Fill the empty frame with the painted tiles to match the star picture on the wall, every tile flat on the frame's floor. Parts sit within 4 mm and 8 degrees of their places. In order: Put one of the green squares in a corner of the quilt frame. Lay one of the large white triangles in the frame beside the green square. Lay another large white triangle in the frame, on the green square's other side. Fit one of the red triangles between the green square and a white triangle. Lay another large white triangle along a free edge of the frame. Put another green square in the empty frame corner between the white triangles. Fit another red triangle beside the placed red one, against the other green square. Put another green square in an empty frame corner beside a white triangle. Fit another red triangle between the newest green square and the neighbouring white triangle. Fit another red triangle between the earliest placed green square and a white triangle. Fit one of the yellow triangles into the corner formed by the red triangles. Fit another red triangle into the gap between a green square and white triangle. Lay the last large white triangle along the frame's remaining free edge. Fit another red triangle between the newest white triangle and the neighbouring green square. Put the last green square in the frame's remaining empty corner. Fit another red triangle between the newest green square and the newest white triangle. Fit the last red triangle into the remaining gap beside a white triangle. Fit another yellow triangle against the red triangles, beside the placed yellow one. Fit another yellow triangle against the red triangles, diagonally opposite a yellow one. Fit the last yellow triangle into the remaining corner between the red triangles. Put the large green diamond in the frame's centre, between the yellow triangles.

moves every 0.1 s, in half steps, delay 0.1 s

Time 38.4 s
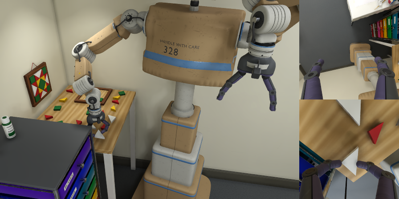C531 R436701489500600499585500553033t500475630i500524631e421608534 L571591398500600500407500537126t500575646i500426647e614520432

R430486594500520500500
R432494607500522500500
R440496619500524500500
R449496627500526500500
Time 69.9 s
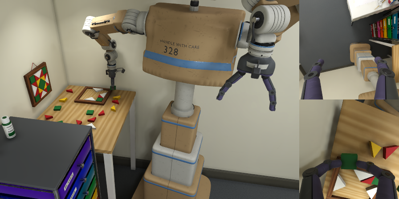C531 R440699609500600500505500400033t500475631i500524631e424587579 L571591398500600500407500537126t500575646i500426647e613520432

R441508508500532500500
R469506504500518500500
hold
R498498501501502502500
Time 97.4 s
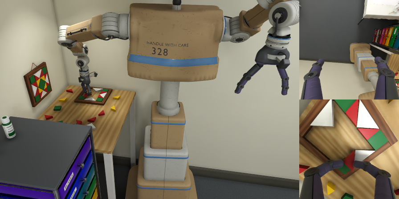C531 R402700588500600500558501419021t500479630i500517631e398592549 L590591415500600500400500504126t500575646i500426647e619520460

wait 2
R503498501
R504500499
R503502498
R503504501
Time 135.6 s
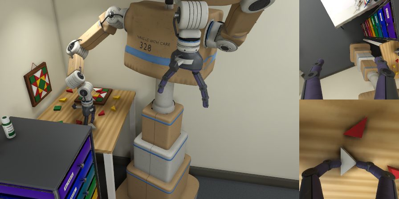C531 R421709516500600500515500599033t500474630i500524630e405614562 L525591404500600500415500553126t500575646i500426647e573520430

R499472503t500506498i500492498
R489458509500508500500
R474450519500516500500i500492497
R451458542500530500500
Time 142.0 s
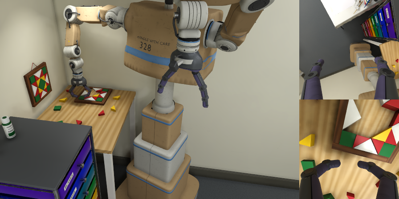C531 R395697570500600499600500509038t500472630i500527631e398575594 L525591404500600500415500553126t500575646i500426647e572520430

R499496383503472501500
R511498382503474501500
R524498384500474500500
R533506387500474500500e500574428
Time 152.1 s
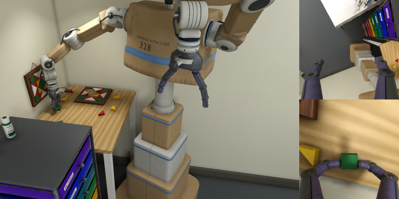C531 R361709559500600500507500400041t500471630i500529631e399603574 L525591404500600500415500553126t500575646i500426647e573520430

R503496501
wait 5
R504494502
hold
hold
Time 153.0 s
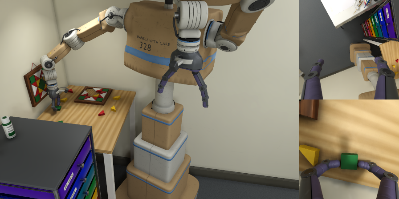C531 R361709559500600500507500400041t500471630i500529631e399603574 L525591404500600500415500553126t500575646i500426647e573520430

hold
Rt500505500i500495500
hold
Ri500495500
Rt500503500i500495500
Rt500499499i500497499
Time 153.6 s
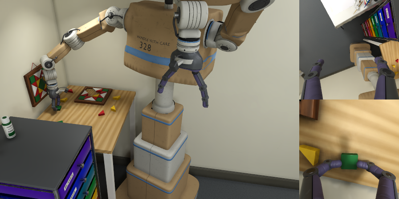C531 R361709559500600500507500400033t500475630i500525631e399603574 L525591404500600500415500553126t500575646i500426647e573520430

Rt500501498i500494497
Rt500504498i500492496
hold
R504488499t500507498i500492497
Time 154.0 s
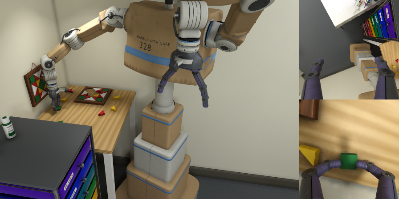C531 R361709559500600500507500400033t500474630i500523630e399603574 L525591404500600500415500553126t500575646i500426647e573520430

R504476499
R508464509
R516452521500502500500
R530450542500504500500
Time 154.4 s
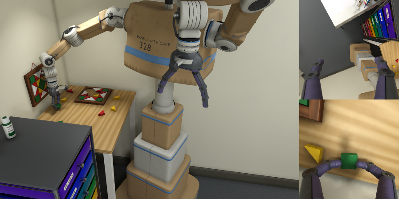C531 R361704560500600500507500400033t500474630i500524630e399599578 L525591404500600500415500553126t500575646i500426647e573520430

R547460567500508500500
R559476586498510501500
R569488594497512499500
R572494599499512498500
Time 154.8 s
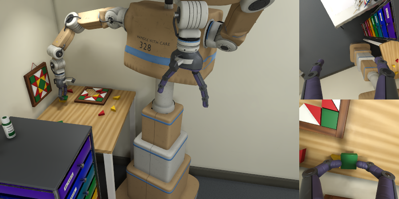C531 R371697574499600500501500400033t500474630i500524630e399584592 L525591404500600500415500553126t500575646i500426647e573520430

R571496600499512498500
R569496598497512499500
R572496601497514499500
R571500600500514500500
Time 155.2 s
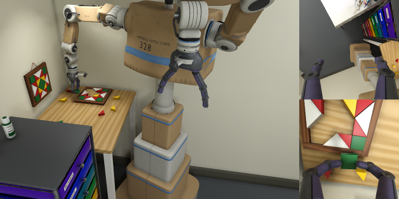C531 R385697595500600500492500400033t500475630i500524631e398572594 L525591404500600500415500553126t500575646i500426647e573520430

R563506592500512500500
R552510576498508501500
R538510554498506501500
R520508527
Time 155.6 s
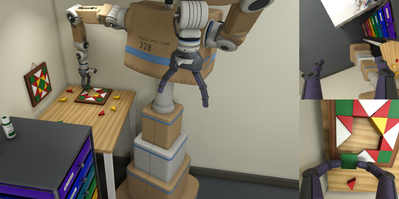C531 R397699613500600500484500401033t500475630i500524631e400574597 L525591404500600500415500553126t500575646i500426647e572520430

R509502511
R504498502501500502500
hold
hold
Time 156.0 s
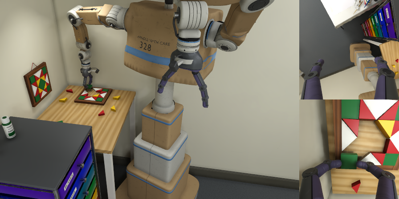C531 R399700615500600500483500401033t500475630i500524631e401576598 L525591404500600500415500553126t500575646i500426647e572520430

R502500499
R502506499
R502510499
R503514501
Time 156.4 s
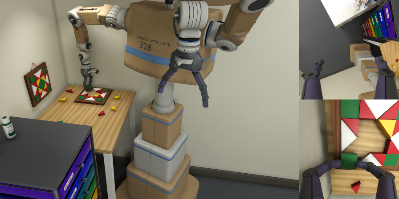C531 R398701615500600500483500401033t500475630i500524631e402577599 L525591404500600500415500553126t500575646i500426647e572520430

R503514501
R503514501
R503510501
R502506503
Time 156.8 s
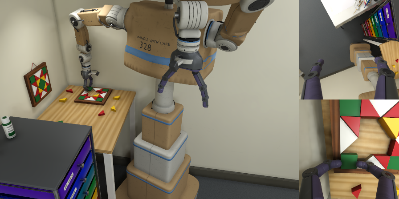C531 R399705615500600500483500401033t500475630i500524631e403580600 L525591404500600500415500553126t500575646i500426647e572520430

R502502503
R501500502
R501500502
hold
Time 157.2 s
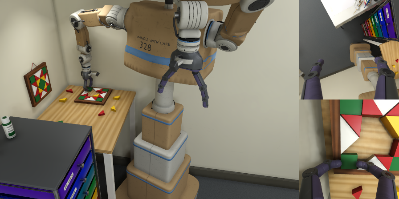C531 R398706616500600500483500401033t500475630i500524631e404581600 L525591404500600500415500553126t500575646i500426647e572520430

hold
Rt500504498i500493498
Rt500502499i500498499
R503496501t500499500i500501500
Rt500497500i500503500
hold
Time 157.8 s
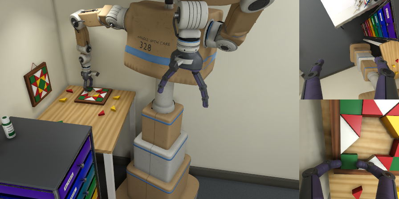C531 R398706616500600500483500401034t500474630i500524631e404582600 L525591404500600500415500553126t500575646i500426647e572520430

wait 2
Ri500501500
R503494501t500501500
R503484501t500501500
R500472500
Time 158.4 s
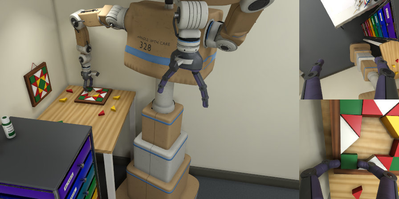C531 R398706616500600500483500401039t500472630i500527631e404581600 L525591404500600500415500553126t500575646i500426647e572520430

R487460499500502500500
R468452499500506500500
R435466500500512500500
R404488496499516498500
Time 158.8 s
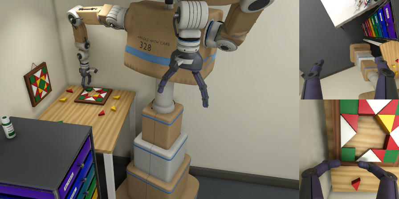C531 R395699615499600500481500402039t500472630i500527631e401575598 L525591404500600500415500553126t500575646i500426647e572520430

R390510496500516500500
R392520497500516500500
R421518497500514500500
R457510497501510502500
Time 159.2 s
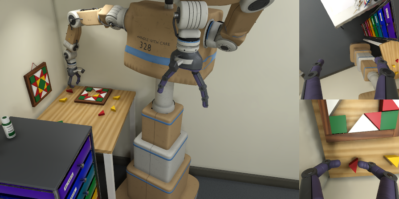C531 R373700614500600500470500405039t500472630i500527631e402582598 L524591404500600500415500553126t500575646i500426647e572520430

R482504498
hold
hold
R503498501500500500500
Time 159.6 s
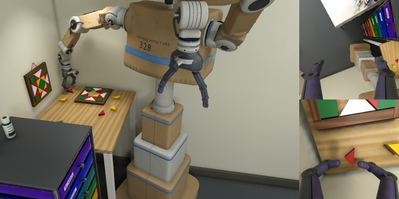C531 R366702614500600500466500406039t500472630i500527631e403588597 L525591404500600500415500553126t500575646i500426647e573520430

hold
hold
R504504499t500504500i500496500
R504514499t500502499i500497499
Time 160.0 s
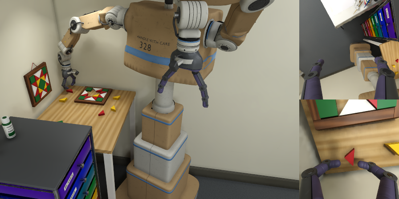C531 R366702614500600500466500406039t500472630i500527631e403589597 L525591404500600500415500553126t500575646i500426647e573520430

R503520501t500503500i500496500
R503520501t500501499i500498499
R504514499t500501500i500499500
R504508499i500497499
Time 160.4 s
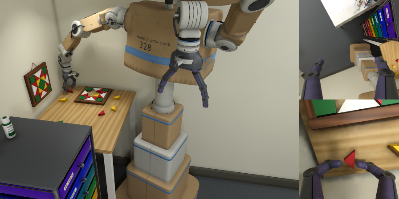C531 R366706614500600500466500406031t500476630i500524630e405595595 L525591404500600500415500553126t500575646i500426647e573520430

Rt500499501i500500501
Rt500501500i500497500
Ri500501501
Rt500501500
Rt500505500i500495500
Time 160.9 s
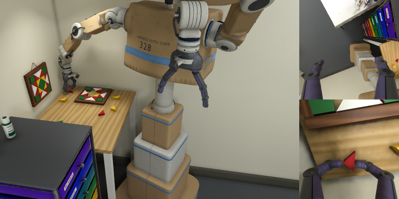C531 R366708614500600500466500406029t500477630i500522630e405597594 L525591404500600500415500553126t500575646i500426647e573520430

Ri500495500
Ri500495500
Rt500503500i500495500
Rt500500499i500497498
Rt500502498i500494497
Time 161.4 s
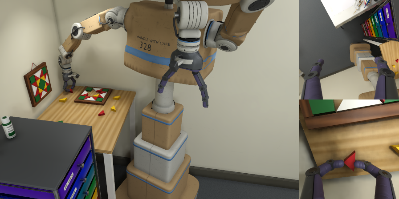C531 R366708614500600500466500406022t500480630i500518631e405597594 L525591404500600500415500553126t500575646i500426647e573520430

R503496501t500504497i500492495
R503484501i500493496
R506470501t500506497i500491496
R519456500500508500500
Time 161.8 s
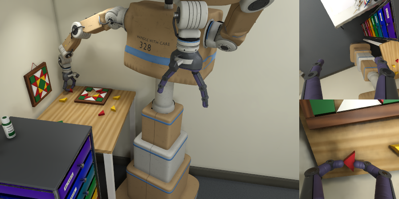C531 R366706614500600500466500406022t500480630i500518630e405596595 L525591404500600500415500553126t500575646i500426647e572520430

R539448494500518500500
R574456485500536500500
R607470477498552501500
R622488474497562499500
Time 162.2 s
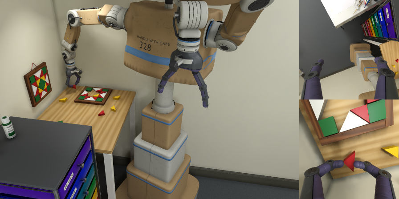C531 R377698612500600501449501414022t500480630i500518630e401578597 L525591404500600500415500553126t500575646i500426647e573520430

R620502478497562499500
R593510484497546499500
R559510492499528498500
R528504496500514500500
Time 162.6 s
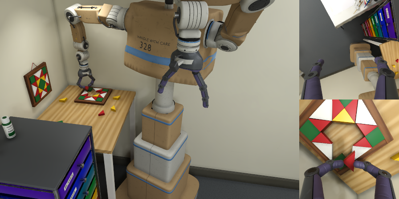C531 R398699608500600500421500439022t500480630i500518630e399573596 L525591404500600500415500553126t500575646i500426647e572520430

hold
hold
hold
R501502502
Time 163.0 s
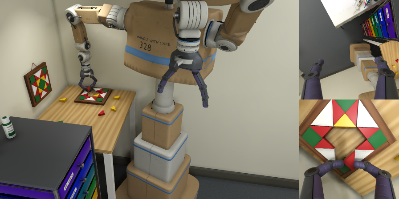C531 R400699607500600500418500442022t500480630i500518630e400574596 L525591404500600500415500553126t500575646i500426647e572520430

R501506502499500498500
R502508499
R502508499
R503510501
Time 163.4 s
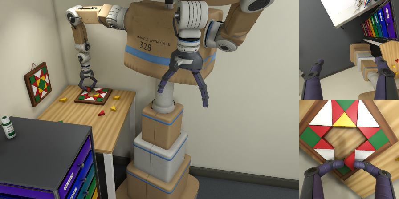C531 R400701607501600500418500442022t500480630i500518630e400575597 L525591404500600500415500553126t500575646i500426647e572520430

R503510501
R501510502
R499510503
R499508503501500502500
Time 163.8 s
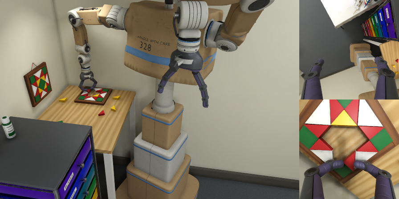C531 R400704607501600500418500442022t500480630i500518630e401578598 L525591404500600500415500553126t500575646i500426647e572520430

R499504503
R501500502
hold
hold
Rt500503499i500496498
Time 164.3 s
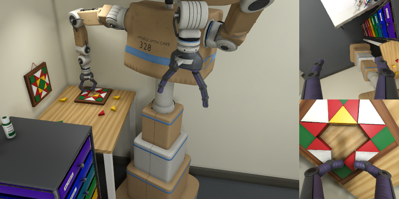C531 R399705608500600500418500442022t500480630i500518630e402579599 L525591404500600500415500553126t500575646i500426647e572520430

Rt500501500i500499500
Rt500498500i500502500
Rt500495500i500504500
Rt500496500i500505500
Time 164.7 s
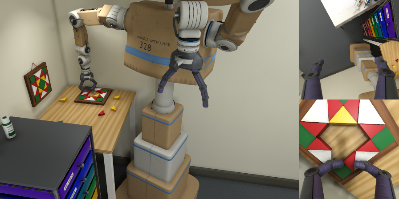C531 R399705608500600500418500442023t500479630i500518631e402579599 L525591404500600500415500553126t500575646i500426647e572520430

Rt500498500
hold
Rt500501500
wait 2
R503490501
R503478501
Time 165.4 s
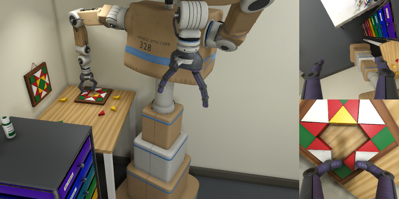C531 R399705608500600500418500442030t500477630i500523631e402579599 L525591404500600500415500553126t500575646i500426647e572520430

R506466494500494500500
R511458483500484500500
R521462462498464501500
R534480439500442500500
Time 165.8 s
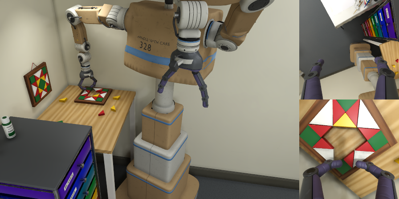C531 R400699606500600501422500438030t500477630i500523631e399573596 L525591404500600500415500553126t500575646i500426647e572520430

R537494418499424498500
R532498407499414498500
R532496403500412500500
R537496399500410500500
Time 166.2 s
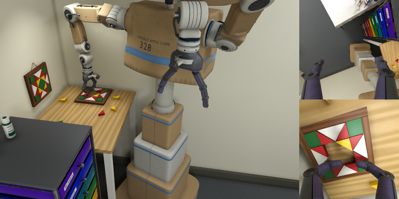C531 R407697590500600500462500407030t500477630i500523631e398571594 L525591404500600500415500553126t500575646i500426647e572520430

R541498399500410500500
R545498401500410500500
R551498404500412500500
R558498407502410499500
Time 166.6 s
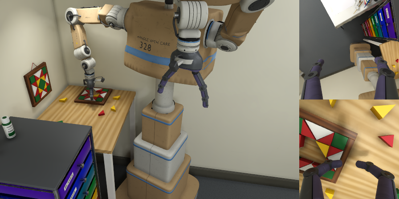C531 R415697569499600500527500404030t500477630i500523631e400579596 L525591404500600500415500553126t500575646i500426647e572520430

R559506415502414499500
R564516427500418500500
R562522442500430500500
R546516465500452500500
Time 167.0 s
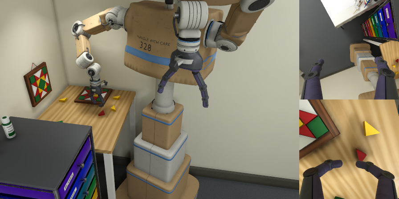C531 R427699551500600500579500438030t500477630i500523631e406599594 L525591404500600500415500553126t500575646i500426647e572520430

R528510481502474499500
R513502494500490500500
hold
R502498503
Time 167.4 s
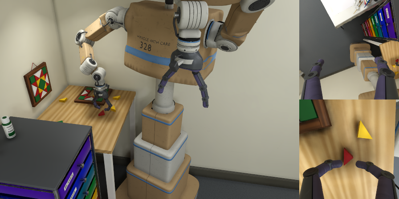C531 R434702545500600500591500459030t500477630i500523631e409608591 L525591404500600500415500553126t500575646i500426647e572520430

hold
hold
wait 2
R501500502
hold
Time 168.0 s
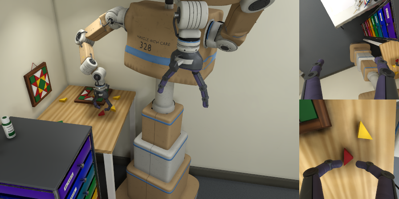C531 R434702546500600500591500459030t500477630i500523631e409607591 L525591404500600500415500553126t500575646i500426647e572520430

hold
hold
R501506502
R499516503
R502522503500498500500
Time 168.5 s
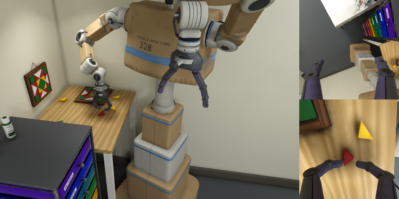C531 R433703546500600500591500458030t500477630i500523631e410608591 L525591404500600500415500553126t500575646i500426647e572520430

R504520502
R503514501
R500508500
hold
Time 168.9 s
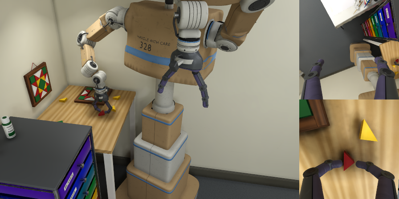C531 R433707546500600500591500459030t500477630i500523631e411610591 L525591404500600500415500553126t500575646i500426647e572520430

hold
R503498501
hold
Rt500505500i500495500
hold
Ri500495500
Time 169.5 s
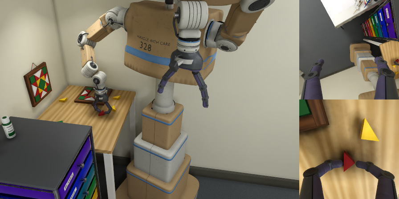C531 R433708546500600500591500459028t500478630i500522631e412610591 L525591404500600500415500553126t500575646i500426647e572520430

Rt500503500i500495500
Rt500499499i500498499
Rt500501498i500495497
Rt500503497i500492495
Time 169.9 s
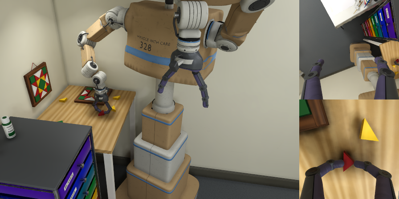C531 R433708546500600500591500459022t500480630i500518631e411610591 L525591404500600500415500553126t500575646i500426647e572520430

Rt500504498i500493497
R503496501t500506498i500492497
R503484501
R499472503500502500500
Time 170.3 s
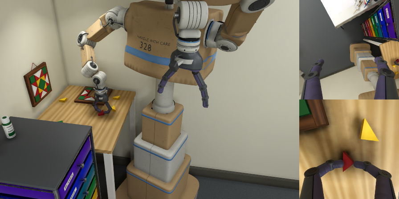C531 R433707546500600500591500459022t500480630i500518630e412610591 L525591404500600500415500553126t500575646i500426647e572520430

R491458508500512500500
R479450519500524500500
R462458544502546499500
R448472566502568499500
